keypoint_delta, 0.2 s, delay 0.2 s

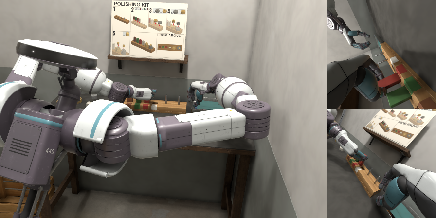R 181 674 1544, -18 93 33, -44 -38 82, 25, tips 21 35 153, 30 80 155, 5 81 154. L -81 674 1651, 11 25 96, -99 0 11, 25, tips 22 -35 153, 29 -80 154, 6 -80 155. Base. Camera 1582, 1 43 91, 100 -3 0

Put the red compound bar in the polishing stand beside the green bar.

R500500500t500500500m501501500 L500508500515500499486500503t501483495i500511497m499506498 B500500500
